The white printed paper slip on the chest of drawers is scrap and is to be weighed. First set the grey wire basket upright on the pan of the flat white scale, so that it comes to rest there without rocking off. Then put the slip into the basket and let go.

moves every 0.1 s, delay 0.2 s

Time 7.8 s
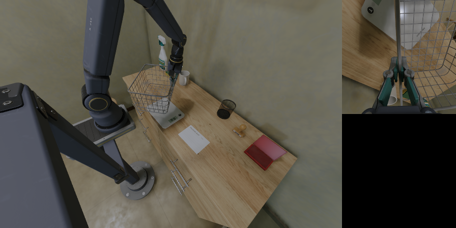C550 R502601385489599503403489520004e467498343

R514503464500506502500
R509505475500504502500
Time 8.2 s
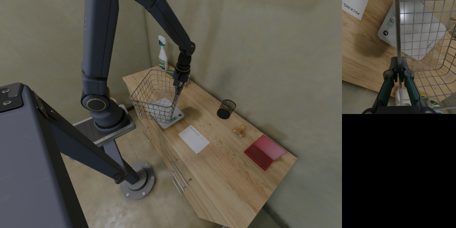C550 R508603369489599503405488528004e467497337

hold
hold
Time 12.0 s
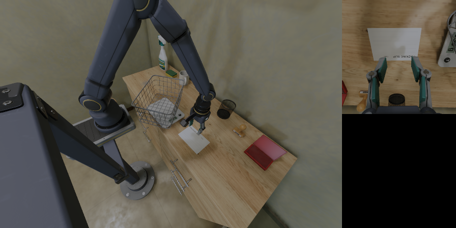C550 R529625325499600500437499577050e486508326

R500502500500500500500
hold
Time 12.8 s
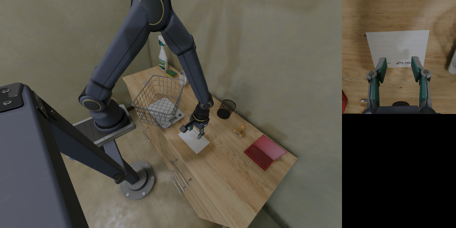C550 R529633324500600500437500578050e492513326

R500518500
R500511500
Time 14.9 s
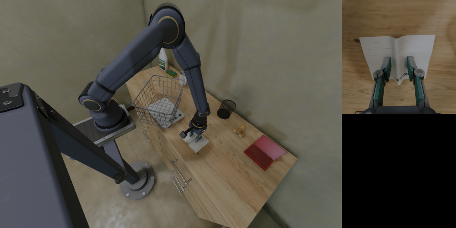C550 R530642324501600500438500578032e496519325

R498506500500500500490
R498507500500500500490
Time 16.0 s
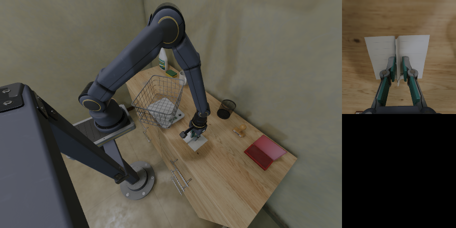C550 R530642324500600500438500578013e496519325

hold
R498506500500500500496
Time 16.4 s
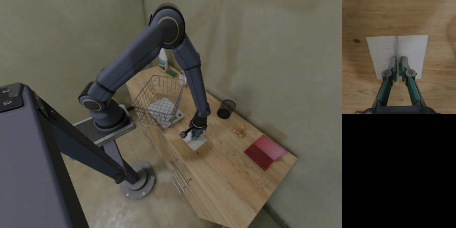C550 R530643324500600500438500578006e496519325

hold
hold
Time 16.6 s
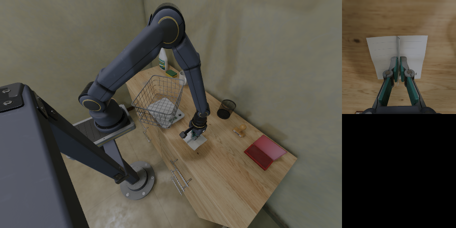C550 R530643324501600500438500578004e496519325

R498502500
R498499500
R499497500500500501495
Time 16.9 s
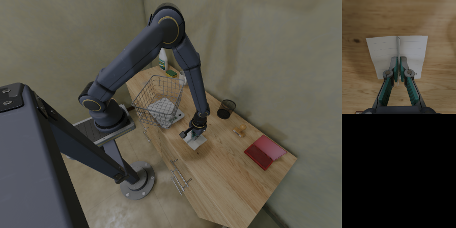C550 R530643324501600500438500578004e496519325

R500494500
R500489500
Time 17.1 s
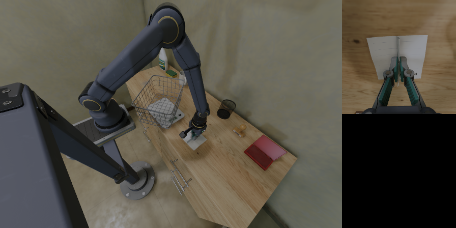C550 R530642324500600500438500578003e496518325

R500485500
R500478500
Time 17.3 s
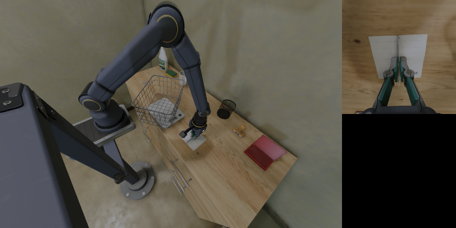C550 R530641324500600500438499578003e495517325

R500474500
R500478500
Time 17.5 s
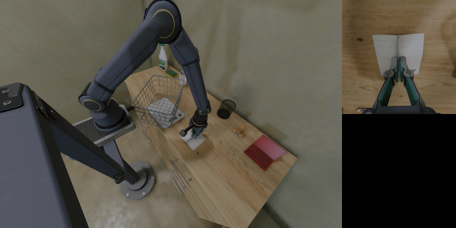C550 R530637324500600500438500578002e492514326

R500485500
R500492500
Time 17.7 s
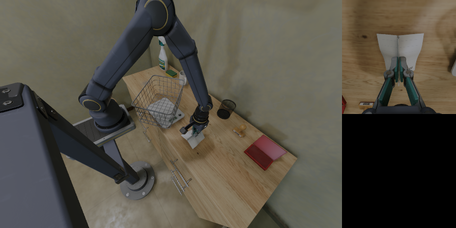C550 R530631324500600500438500578002e489511326

hold
hold
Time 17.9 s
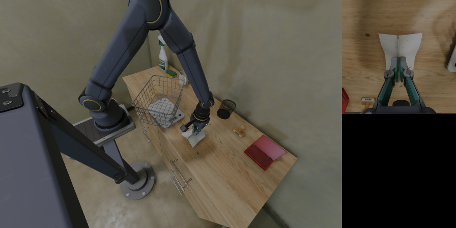C550 R530628324500600500438500578001e488509326

hold
hold
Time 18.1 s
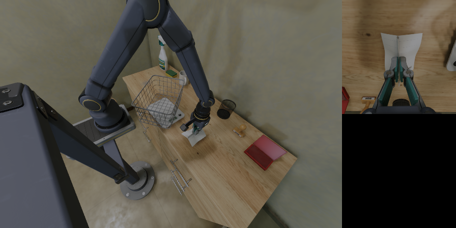C550 R530628324499600500438499578001e488509326

R499492502500499500500
R497483503
R495472505500498500500
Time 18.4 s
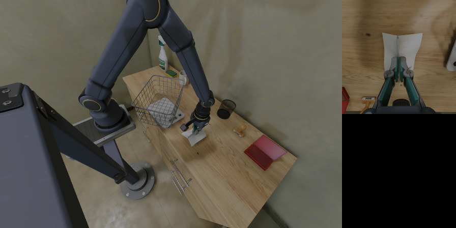C550 R529628324499600500438499578001e487509326

R494462507500497500500
R493454509500496500500
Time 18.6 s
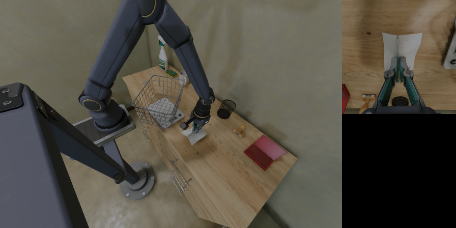C550 R529623325500600500437500577001e482505326

R491450510500496500500
R490450511500496501500
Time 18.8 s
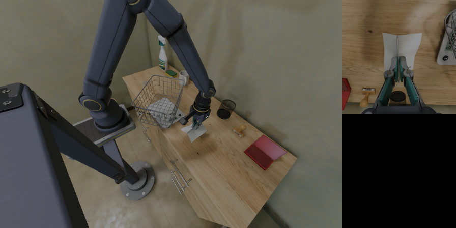C550 R527614327500600500435500576001e475500327

R488453513500496501500
R484461518500496501500
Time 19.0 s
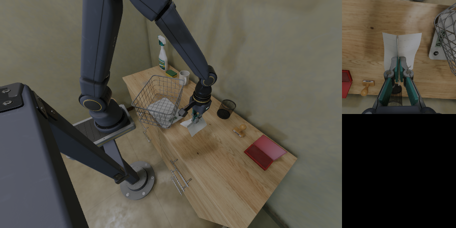C550 R525602329501600500432500574001e467495327

R478471524500496500500
R472484531500496500500
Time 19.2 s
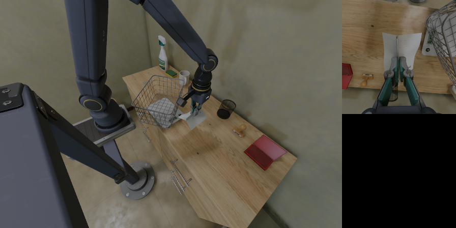C550 R522592332500600500430500572001e459492327

R468493536500496501500
R465498539500496501500
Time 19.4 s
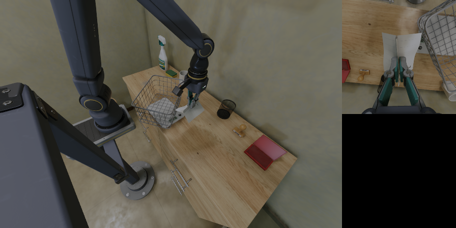C550 R517587338501600500428501570001e452490327

R463500541501496501500
R463500540501496501500
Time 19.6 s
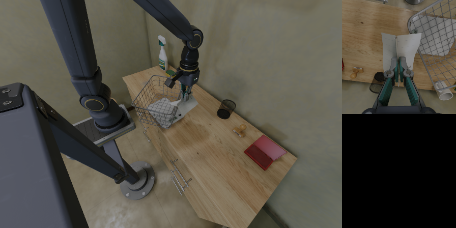C550 R510586346500600499426501567001e447489328

R464500540500496500500
R466503539500496500500
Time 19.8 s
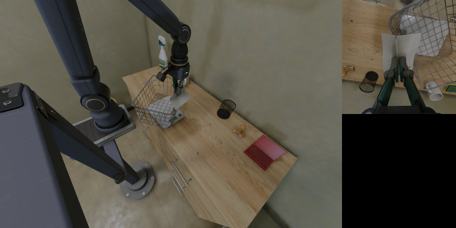C550 R501586355500600500424500565001e443489328

R468508535501497501500
R475517528501498501500
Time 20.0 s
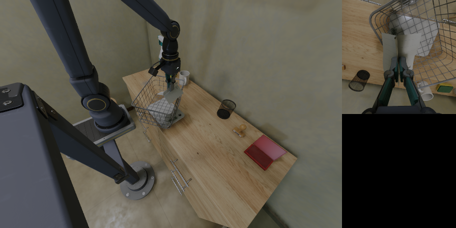C550 R494586364501600499422501563001e441489329

R483526520501498501500
R490536511
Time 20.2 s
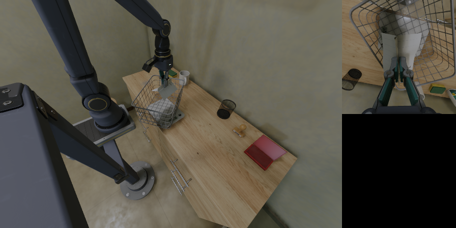C550 R487588371500600500421501561001e442489331

R496543505
R499547502
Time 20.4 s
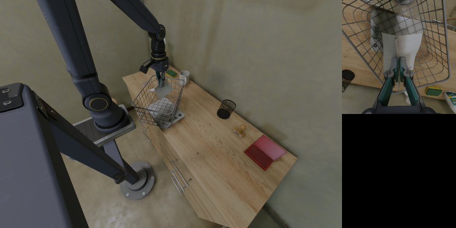C550 R484595374500600500420500560001e447490334

R500547500
R500544500
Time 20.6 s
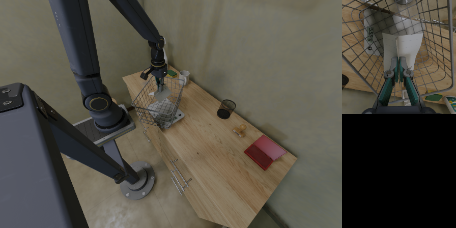C550 R483605375499600500420500560001e454492339

R500539500
R500531500
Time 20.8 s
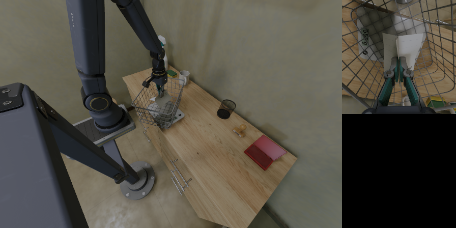C550 R483616375499600500420499560001e461496345

R500523500
R500515500
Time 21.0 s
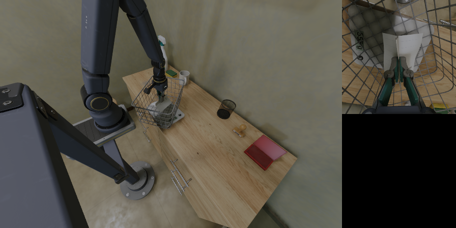C550 R483624375499600500420499560001e466500350

R500509500
R500504500
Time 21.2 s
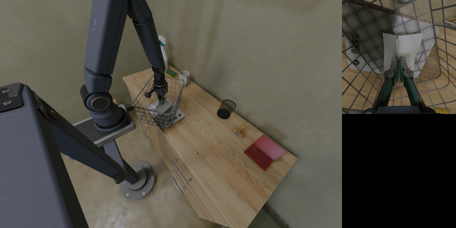C550 R483628375499600500420500560001e468502353

hold
R500500500
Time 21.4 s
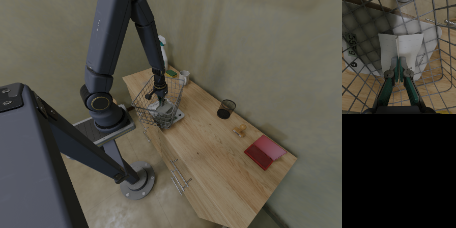C550 R483630375499600500420500560001e469503354

hold
R500500500500500500538
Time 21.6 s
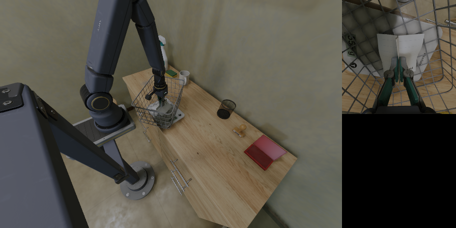C550 R483630375500600500420500560001e469503354

hold
hold
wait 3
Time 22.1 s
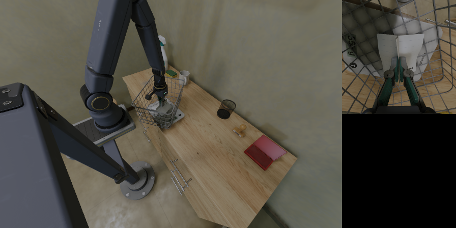C550 R483630375500600500420500560004e469503354

hold
hold
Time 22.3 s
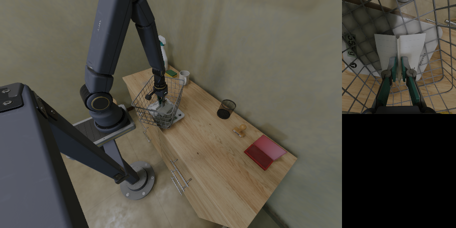C550 R483630375500600500420500560018e469503354

hold
hold
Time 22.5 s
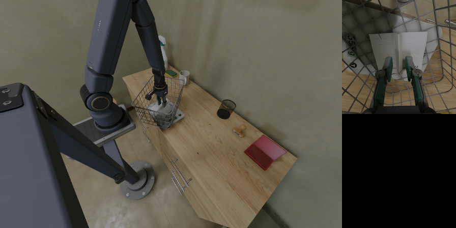C550 R483630375500600500420500560035e469503354

R500499500
R500493500
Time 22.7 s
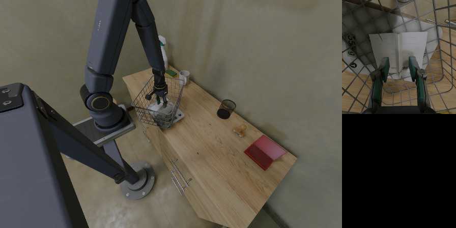C550 R483630375500600500420500560040e469503354

R500485500
R500474499
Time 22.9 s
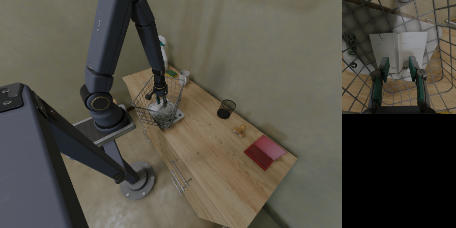C550 R483629375500600500420500560040e468502353

R500465500
R500460500
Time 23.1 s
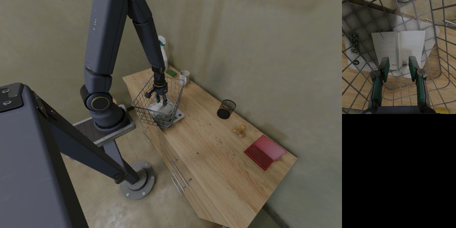C550 R483623375500600500420500560040e464499349

R500456500
R499455499
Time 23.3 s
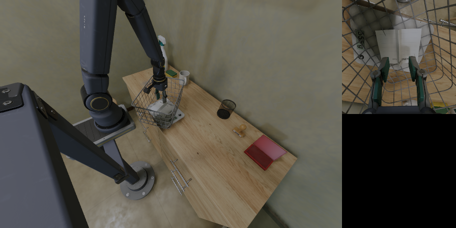C550 R483614375500600500420500560040e459495343

R497456497500500500540
R493456493
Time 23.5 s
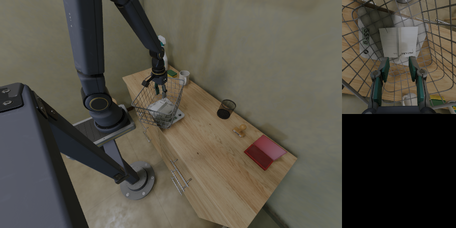C550 R483604375500600500420500560040e451491337

R489458489
R485461486
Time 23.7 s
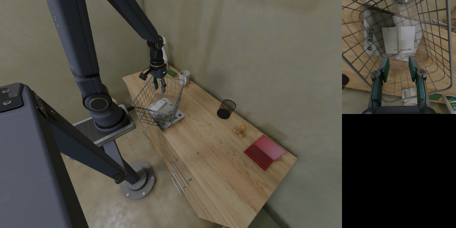C550 R482595374500600501420500560040e443489332

R484466484
R487474486
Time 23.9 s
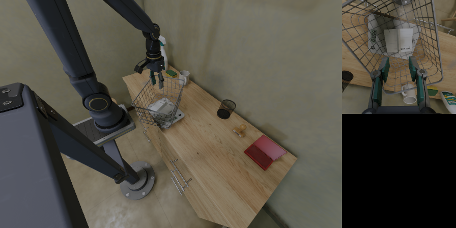C550 R478586371500600501420500560042e434488326

R491483491
R496491496
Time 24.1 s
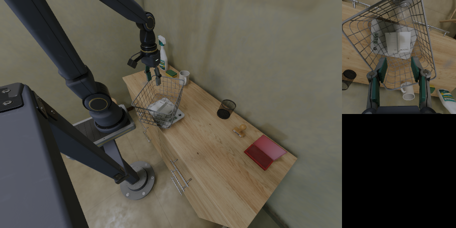C550 R475580367500600501420500560057e427488322

hold
hold
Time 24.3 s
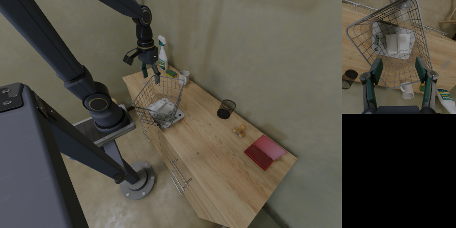C550 R474577366500600501420500560075e424488321

hold
hold
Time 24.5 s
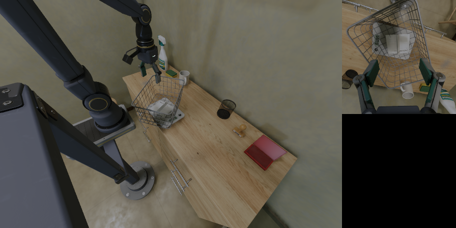C550 R474577366500600500420500560080e425488321

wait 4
R500500499
hold
R500500500
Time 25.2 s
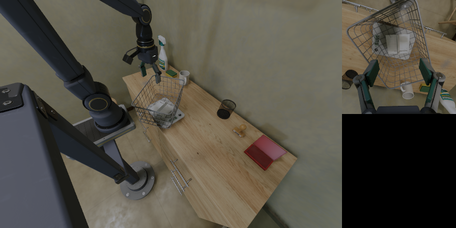C550 R474577366500600500420500560080e425488321

hold
hold
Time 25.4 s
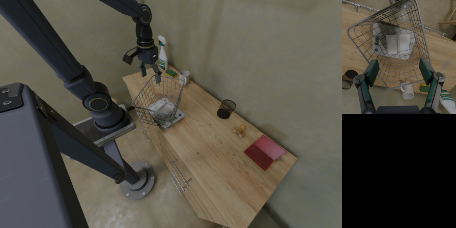C550 R474577366500600500420500560080e424488321

hold
hold
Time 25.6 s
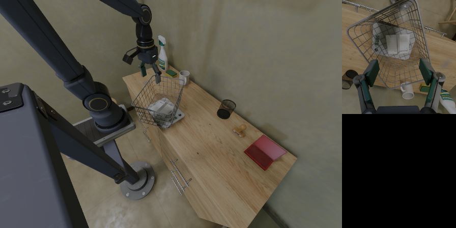C550 R474577366500600500420500560080e425488321

hold
hold
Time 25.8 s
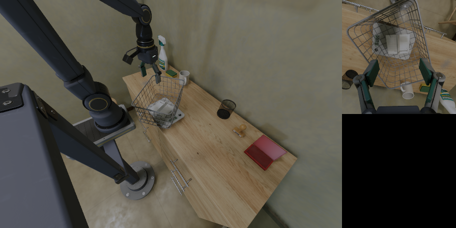C550 R474577366500600500420500560080e425488321

done
